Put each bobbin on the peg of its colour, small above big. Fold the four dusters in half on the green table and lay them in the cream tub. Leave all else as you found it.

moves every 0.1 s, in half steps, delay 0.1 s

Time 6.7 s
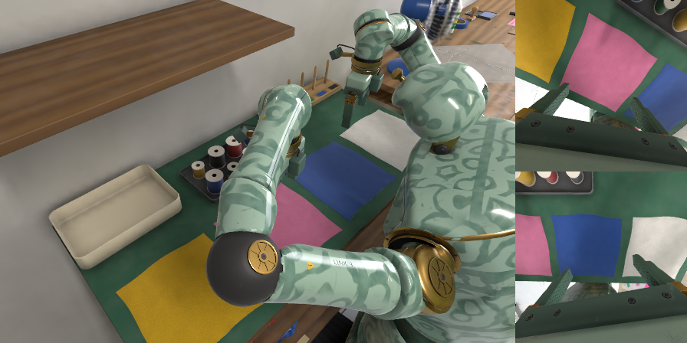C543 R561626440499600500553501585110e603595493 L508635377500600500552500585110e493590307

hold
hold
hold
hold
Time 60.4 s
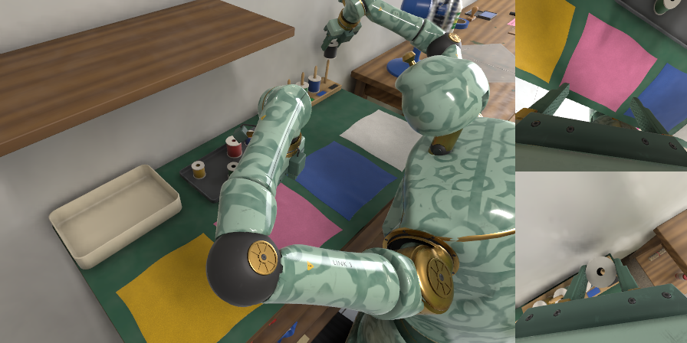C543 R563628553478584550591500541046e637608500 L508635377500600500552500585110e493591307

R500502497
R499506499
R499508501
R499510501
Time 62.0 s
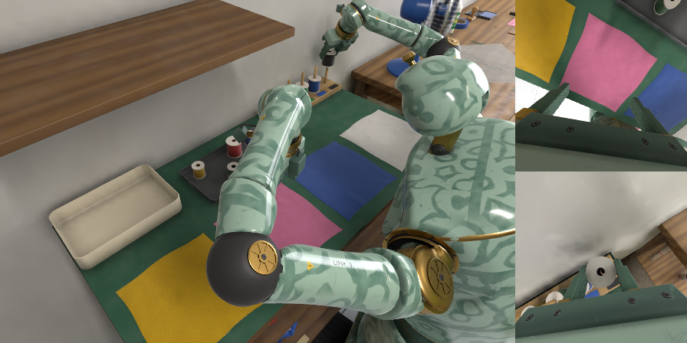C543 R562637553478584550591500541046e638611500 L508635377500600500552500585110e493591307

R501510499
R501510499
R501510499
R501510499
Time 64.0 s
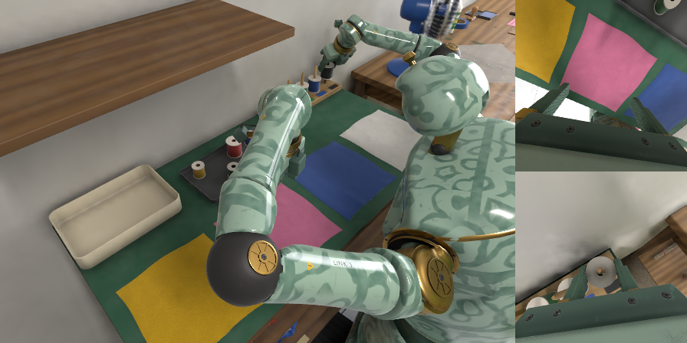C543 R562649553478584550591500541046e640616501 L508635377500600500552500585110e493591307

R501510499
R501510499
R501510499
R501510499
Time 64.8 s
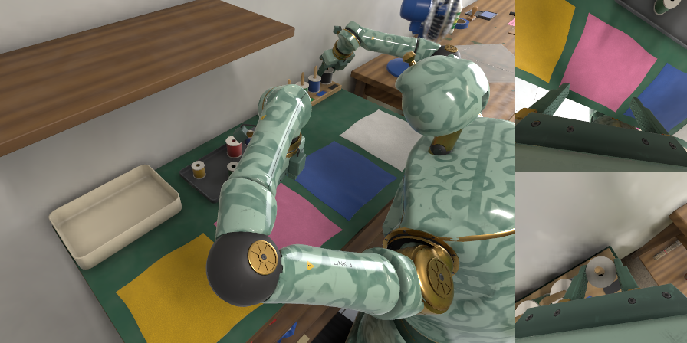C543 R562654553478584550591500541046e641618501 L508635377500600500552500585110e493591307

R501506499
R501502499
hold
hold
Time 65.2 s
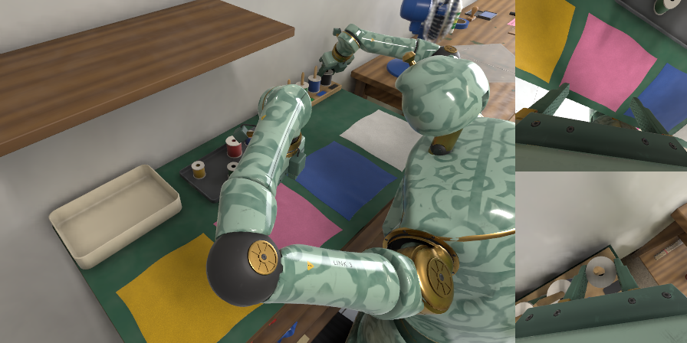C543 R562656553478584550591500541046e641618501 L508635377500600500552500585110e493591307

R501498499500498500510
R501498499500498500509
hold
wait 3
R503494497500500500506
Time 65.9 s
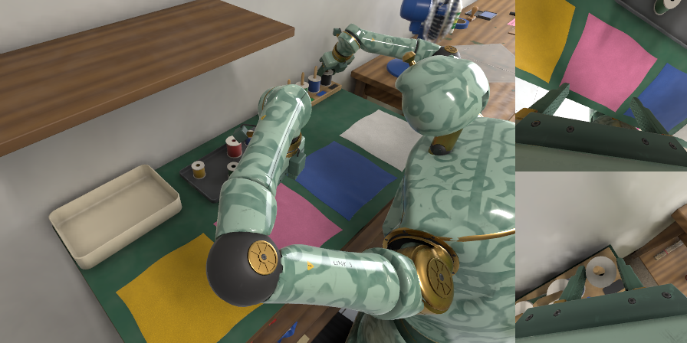C543 R562656553477584550591500542055e641618501 L508635377500600500552500585110e493591307

R504488493
R507478487
R509468480
R511454473
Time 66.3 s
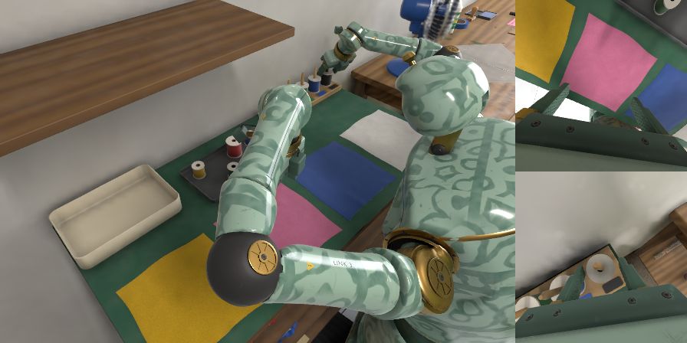C543 R563653551477584550591500542061e642618501 L508635377501600500552500585110e493591307

R511446465
R497448453500498500500
R480460441500494500500
R462478437500492500500
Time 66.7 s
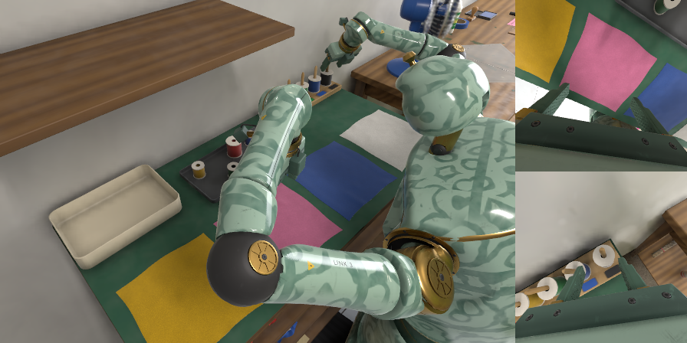C543 R563643543477584549590500543061e644616500 L508635377500600500552500585110e493591307

R451492436500490500500
R444500438500488500500e463476502
R442500436500488500500
R444498435499488501500
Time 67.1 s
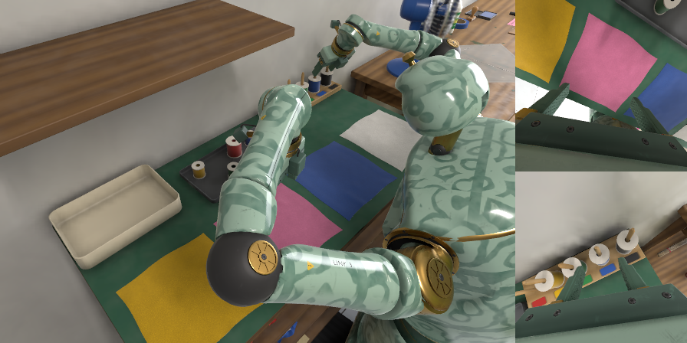C543 R553641530473584548587499550061e638612501 L508635377500600500552500585110e493591307

R445500436497488500500
R445500436499488501500
R444502435500488500500
R444500435500488500500
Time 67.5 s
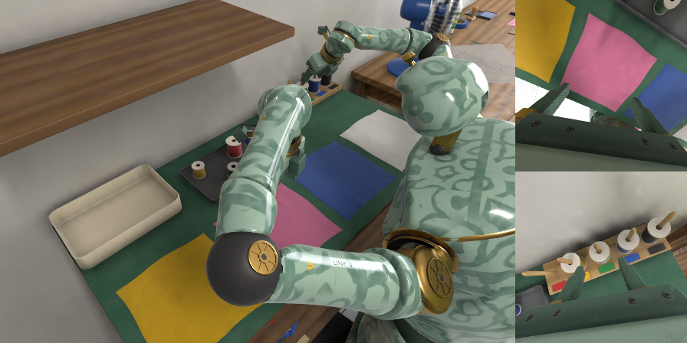C543 R541641517469584545583500556061e629608501 L508635377500600500552500585110e493591307

R444500438500488500500
R445500436499488501500
R445498436499488501500
R445498436500488500500
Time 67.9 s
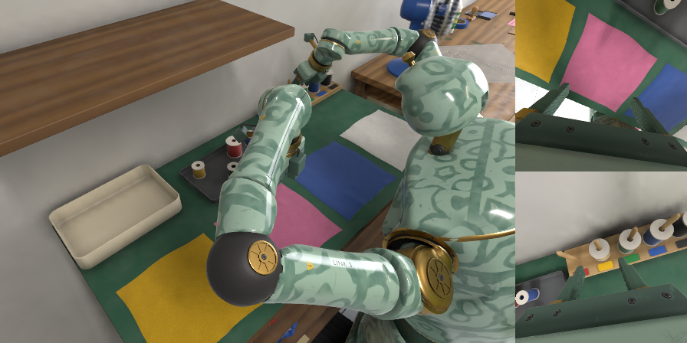C543 R529641504466584542578500563061e618605500 L508635377500600500552500585110e493591307

R445500436500488500500
R444500435499488501500
R444500435499488501500
R444500435500488500500
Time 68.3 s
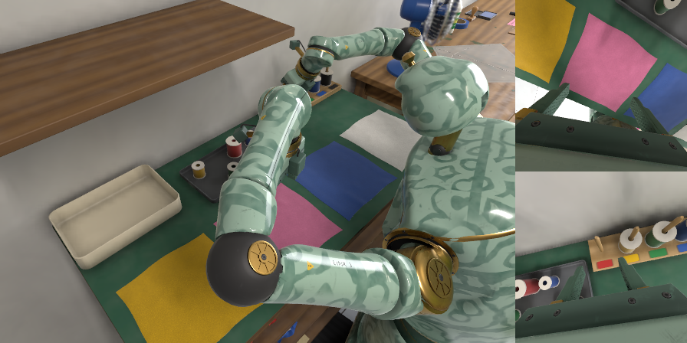C543 R518642490462584539572500569061e606603497 L508635377500600500552500585110e493591307

R445498436501488501500
R445498436501488501500
R445500436499488501500
R445500436499488501500
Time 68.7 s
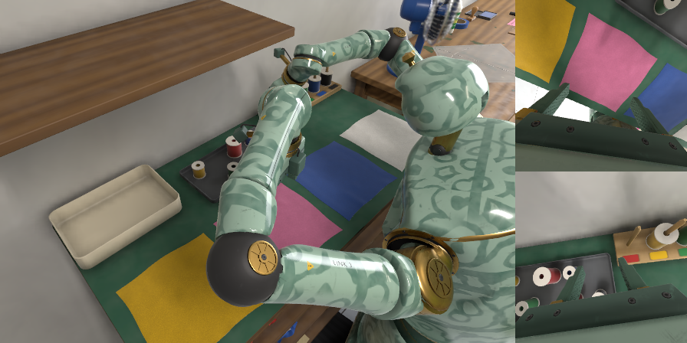C543 R506642477459584536566500575061e593601492 L508635377500600500552500585110e493591307

R445500436500488500500
R445498436500488500500
R444500435500488500500
R445500436500486503500
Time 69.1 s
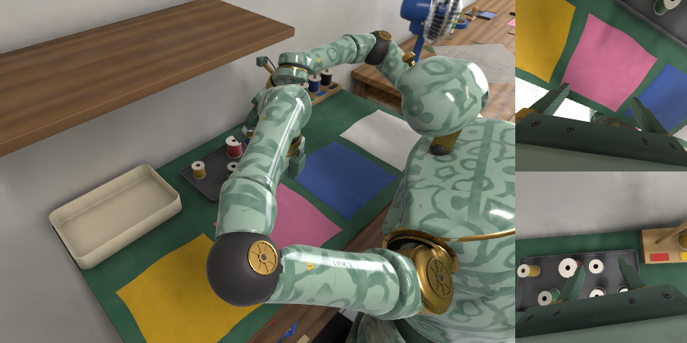C543 R494642464457584532560500580061e581600484 L508635377500600500552500585110e493591307

R447504438500486503500
R451518445500490503500
R457536455500494500500
R468552478500496500500
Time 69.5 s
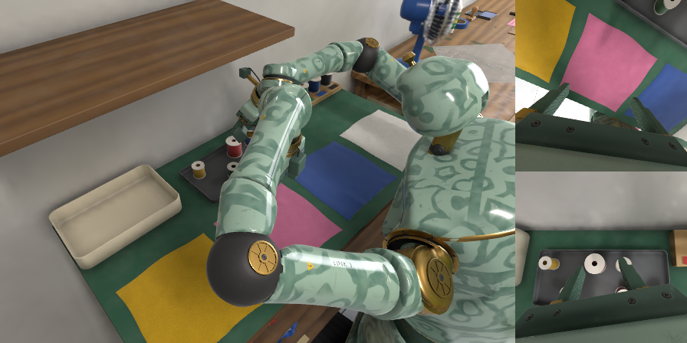C543 R483645452454584529553500585061e570601475 L508635377500600500552500585110e493591307

R480558499
R487552510
R488540508
R490526504
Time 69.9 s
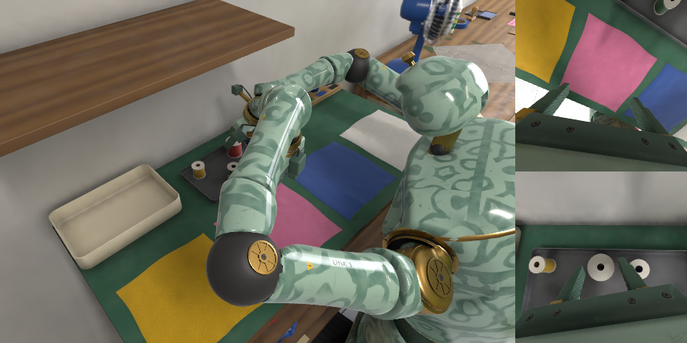C543 R478656452454584528552500585061e565608473 L508635377500600500552500585110e493591307

R493514504
R497506503
hold
hold
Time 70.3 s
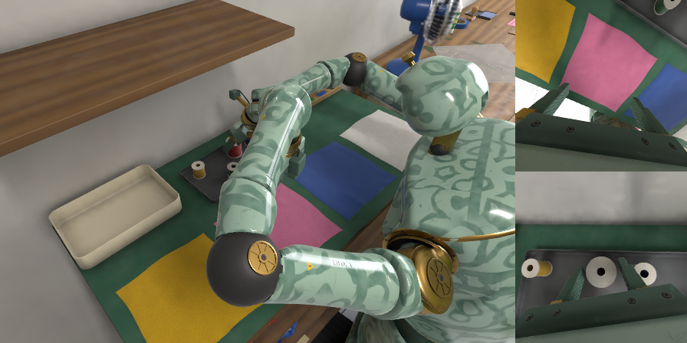C543 R477659452454584528552500585061e564610473 L508635377500600500552500585110e493591307

R503498500
R503498500500500500496
hold
hold
R501498499500500500496
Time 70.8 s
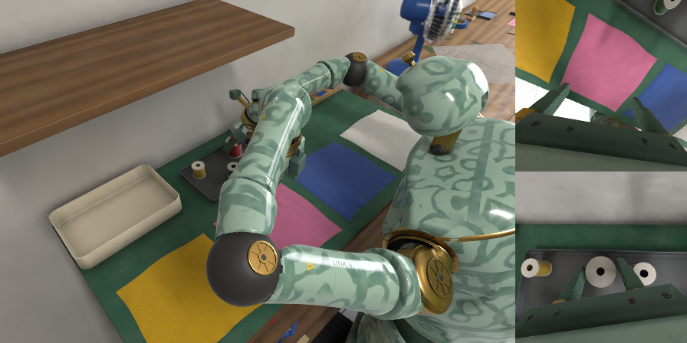C543 R477659452454584528552500585057e564610473 L508635377501600500552500585110e493591307

hold
R501498499500500500496
hold
R500498500500500500496
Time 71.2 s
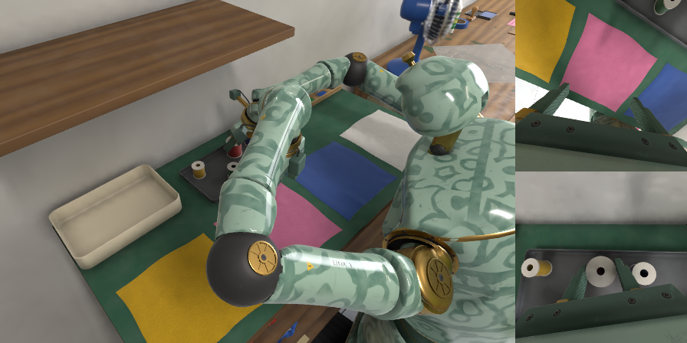C543 R477659452454584528552500585049e564610473 L508635377501600500552500585110e493591307

hold
R501498499501500501496
hold
hold
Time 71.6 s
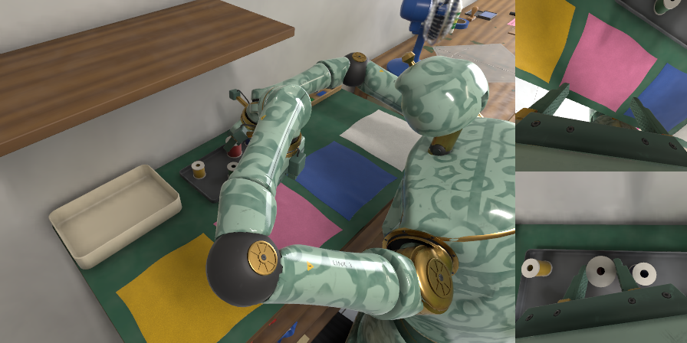C543 R477659452454584528552500585046e564610473 L508635377501600500552500585110e493591307

hold
hold
R501490501
R501476501
R500454500
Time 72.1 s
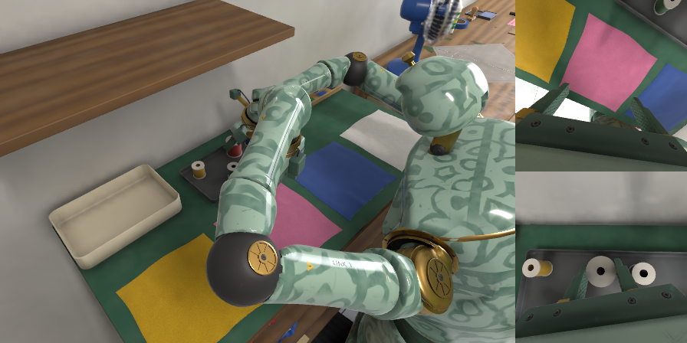C543 R477658453453584529552500585046e564610473 L508635377501600500552500585110e493591307

R501436501e504472493
R505420506e509466495
R512416519
R527432540500506500500
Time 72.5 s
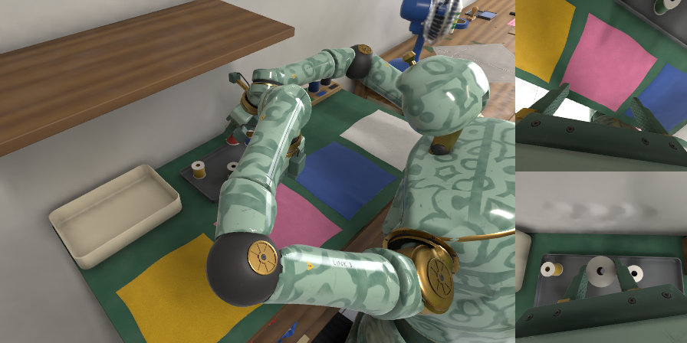C543 R477644453453584528552500585046e566605472 L508635377501600500552500585110e493591307

R539452562500512500500
R549466575500512500500
R552472578499512499500
R552474578499512499500
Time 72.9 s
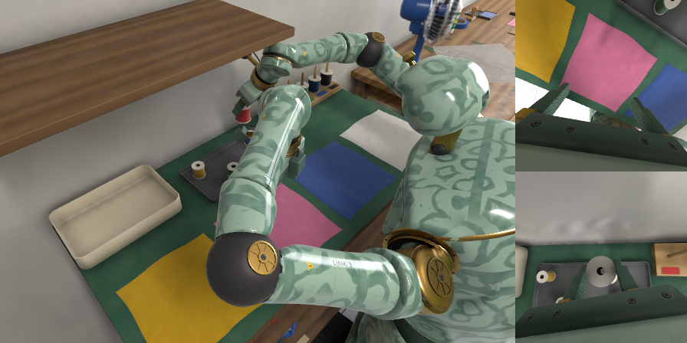C543 R486635466455584531557500582046e574598477 L508635377501600500552500585110e493591307

R550474579500512500500
R550472579500512500500
R552474578501514499500
R552480578501512499500
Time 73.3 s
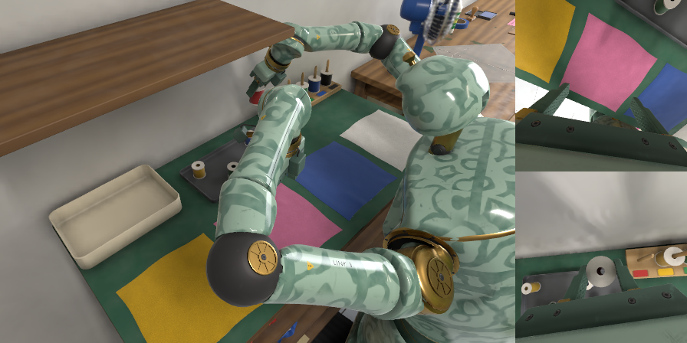C543 R496630483458584534564501577046e585596485 L508635377501600500552500585110e493591307

R552488578500512500500
R547494574500510500500
R542500562500510500500
R529502542
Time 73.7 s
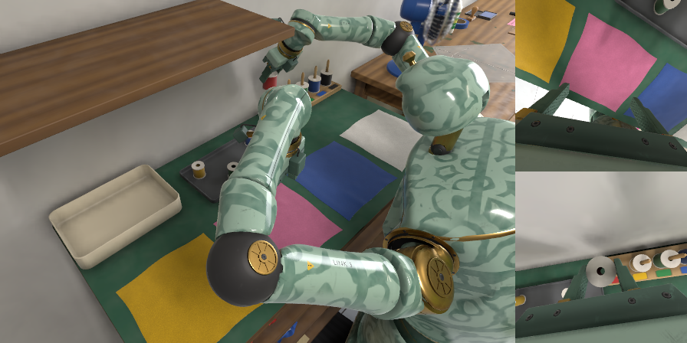C543 R506628498461584538570501571046e595596491 L508635377501600500552500585110e493591307

R519502526501504499500e512512510
Re505510506
R503500503
hold
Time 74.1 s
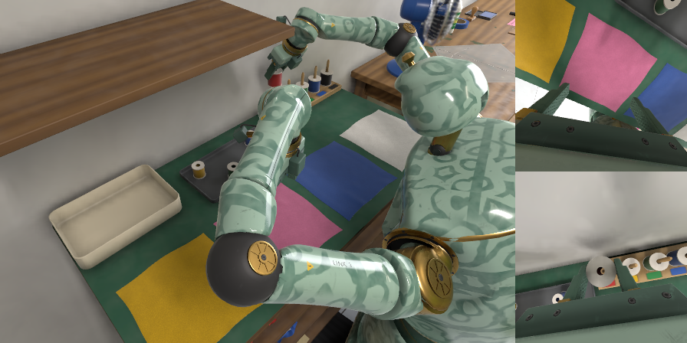C543 R509629503462584539572500569046e599598493 L508635377500600500552500585110e493591307

R501498499
hold
R501502499
R501504499
R501508499
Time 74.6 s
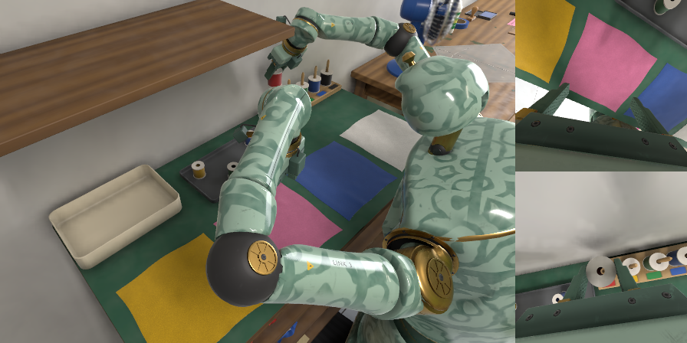C543 R509629503463584539572500569046e599598493 L508635377501600500552500585110e493591307

R500510497
R501510499
R501510499
R501510499
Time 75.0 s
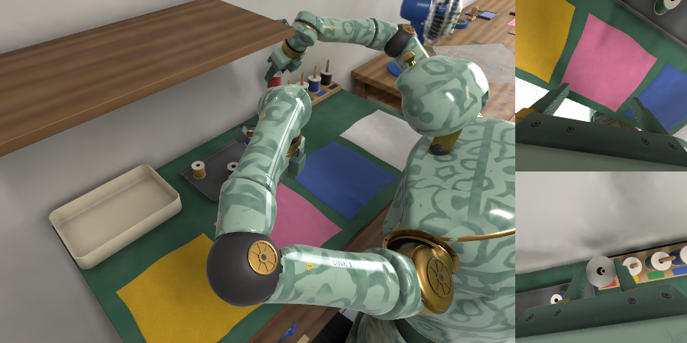C543 R509631503463584539572500569046e599599494 L508635377501600500552500585110e493591307

R501510499
R501510499
R501510499
R501510499
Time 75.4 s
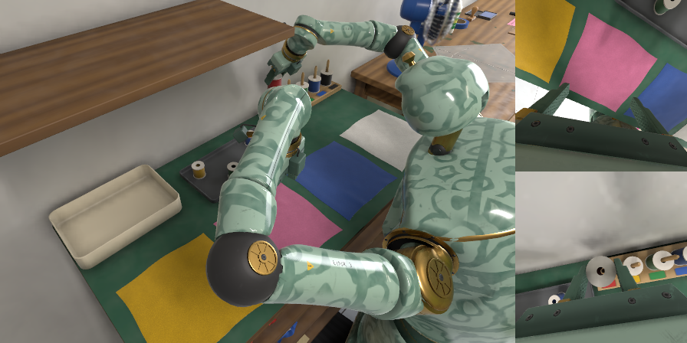C543 R509633503463584539572500569046e599600494 L508635377500600500552500585110e493591307

R501510499
R501510499
R501510499
R501512499
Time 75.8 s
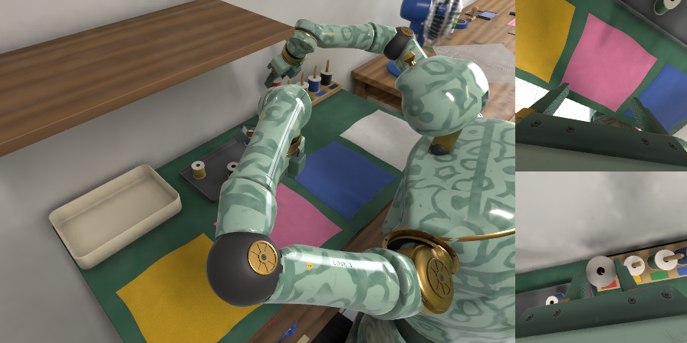C543 R509636503463584539572500569046e599602495 L508635377500600500552500585110e493591307

R501512499
R501510499
R501508499499500501500
R501510501
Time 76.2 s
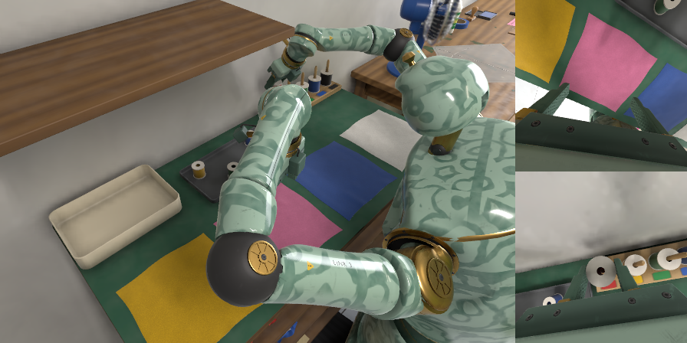C543 R509639503463584539572500569046e599603495 L508635377501600500552500585110e493591307

R501510501
R501510499
R501510499
R501510499
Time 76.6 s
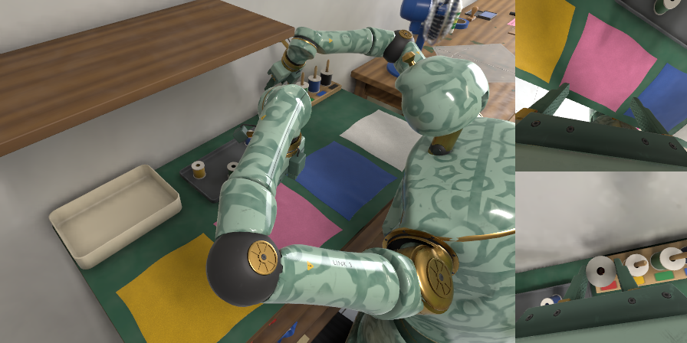C543 R509641503462584539572501569046e600604496 L508635377501600500552500585110e493591307

R501510499
R501510499
R501510499
R501510499
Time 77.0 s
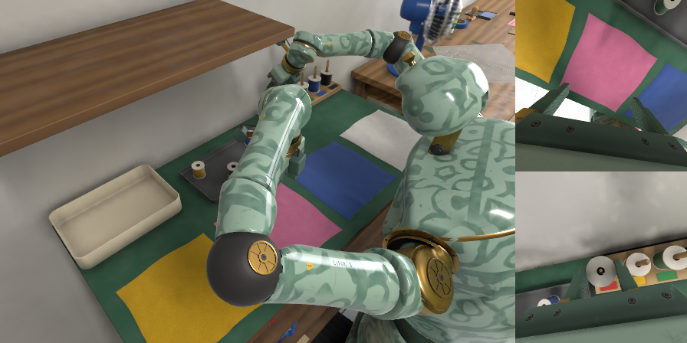C543 R509644503462584539572501569046e600605496 L508635377501600500552500585110e493591307

R501510499
R501510499
R501510499
R501510499
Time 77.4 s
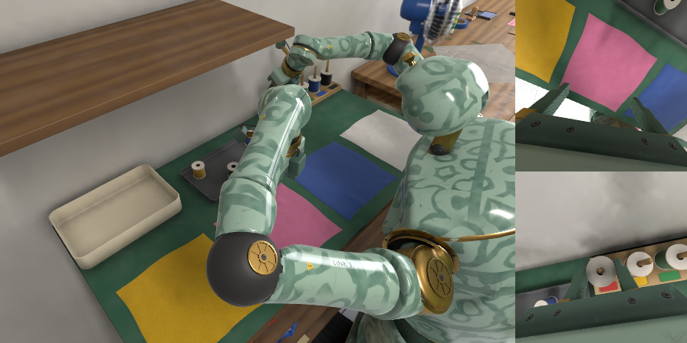C543 R509646503462584539572501569046e600607496 L508635377500600500552500585110e493591307

R501510499
R501510499
R501510499
R501510499
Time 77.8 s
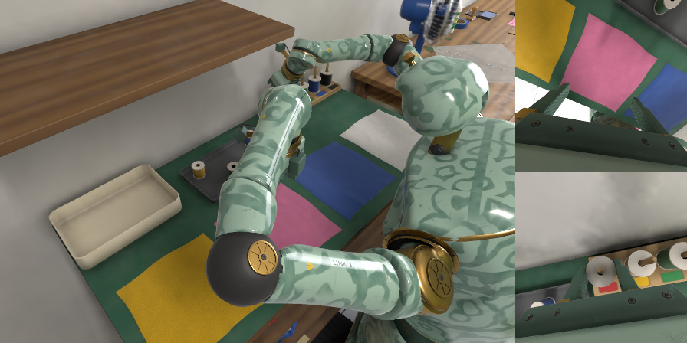C543 R509649503462584539572501569046e600608497 L508635377500600500552500585110e493591307

R501510499
R501512499
R501512499
R501510499
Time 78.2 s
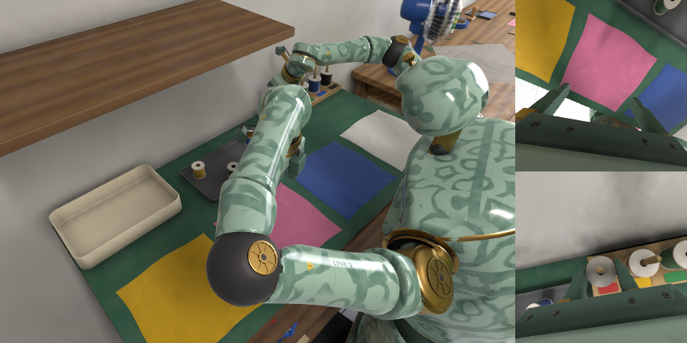C543 R509651503462584539572501569046e600609497 L508635377500600500552500585110e493591307

R501508499
R501510499
R501510499
R501508499
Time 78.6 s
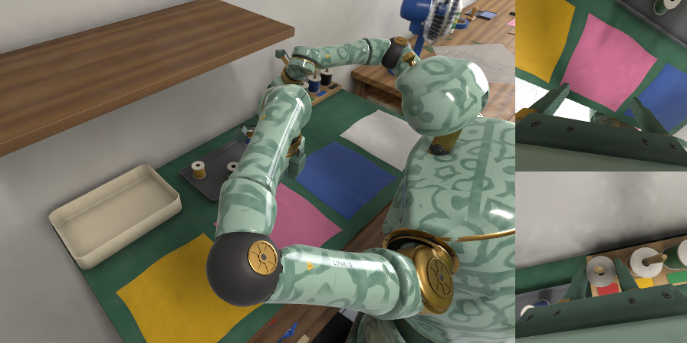C543 R509654503462584539572500569046e600610497 L508635377500600500552500585110e493591307

R501506499
R501504499
hold
hold
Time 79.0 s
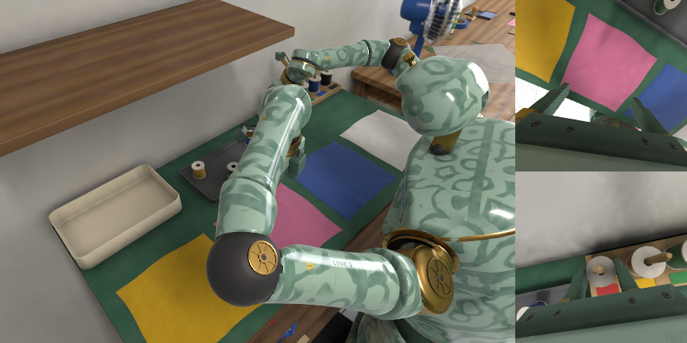C543 R509655503462584539572500569046e600611498 L508635377500600500552500585110e493591307

R501500499500500500510
R501500499500500500509
hold
hold
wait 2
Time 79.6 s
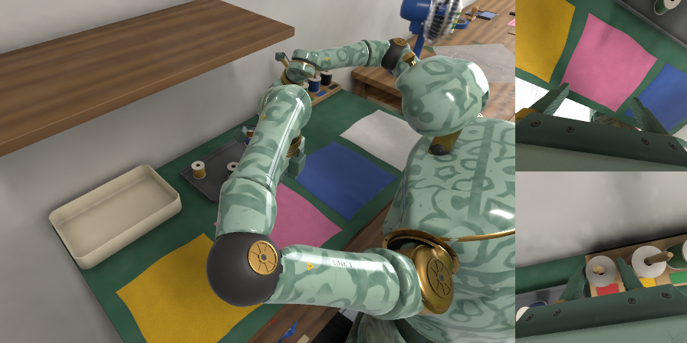C543 R509655503462584539572500569055e600611498 L508635377500600500552500585110e493591307

R503494497500500500496
R506488495
R510478490
R515468486
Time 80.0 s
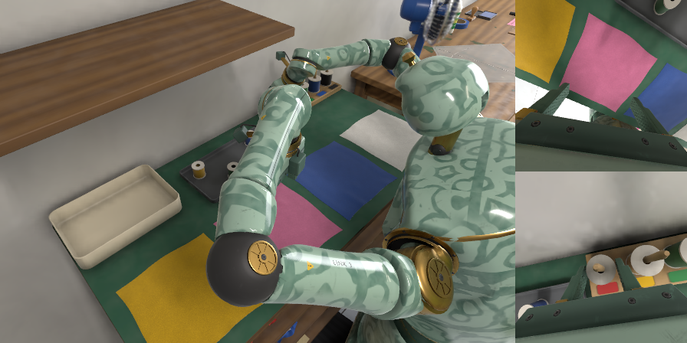C543 R510654502462584539572500569051e600610498 L508635377501600500552500585110e493591307

R522454479
R525446471
R524452455
R520464440
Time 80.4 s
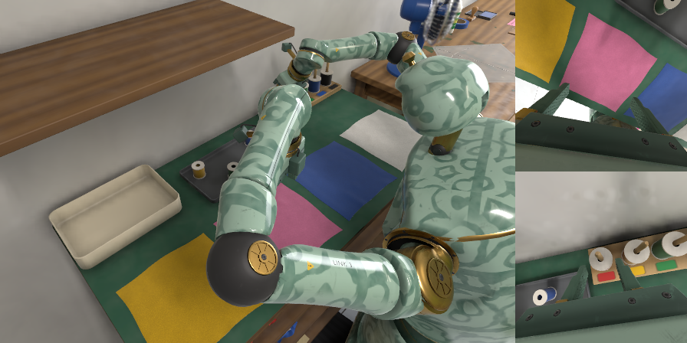C543 R514645498462584539572501569051e603606497 L508635377501600500552500585110e493591307

R513484427500502500500
R509500420
R507508420500504500500
R505510418
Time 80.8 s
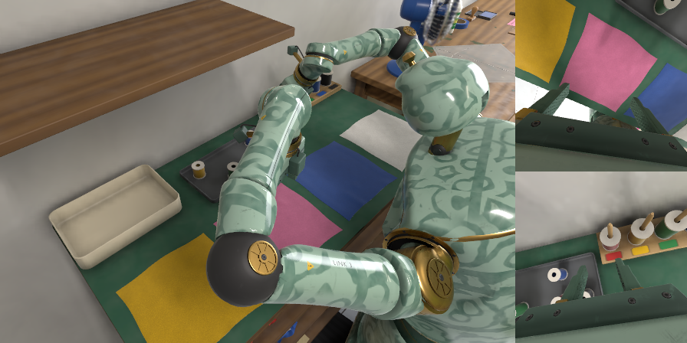C543 R517642482462584539573501569051e601601495 L508635377501600500552500585110e493591307

R505510418501502499500
R507514420
R503528431499502499500
R502546446
